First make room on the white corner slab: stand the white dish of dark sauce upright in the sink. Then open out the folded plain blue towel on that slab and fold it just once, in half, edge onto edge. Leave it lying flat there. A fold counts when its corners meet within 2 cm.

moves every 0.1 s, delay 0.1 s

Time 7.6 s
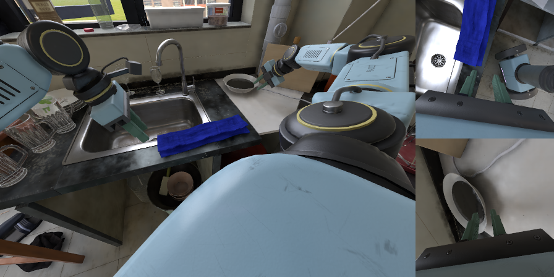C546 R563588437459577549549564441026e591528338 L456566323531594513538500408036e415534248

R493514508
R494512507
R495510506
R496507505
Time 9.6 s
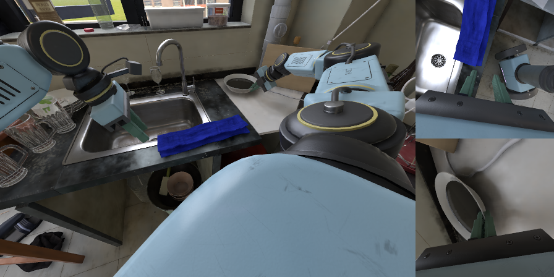C546 R559595443459577549549564441003e585532344 L456567323531594513538500408036e415534248

hold
hold
R501501499
R501500499
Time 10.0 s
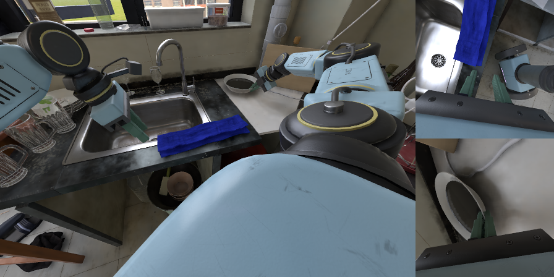C546 R559595443459577549549564440003e584532344 L456567323531594513538500408036e415534248

R500497499
R500493499
R498488498500499500500
R497484497
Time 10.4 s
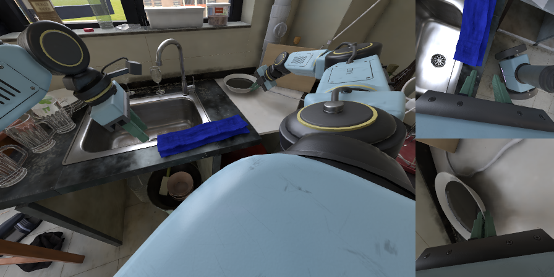C546 R559594442460578548550562440003e585532344 L456567323531594513538500408036e415534248

R496481492502499502500
R496480485502497502500
R496482477502495502500
R496485472502495502500
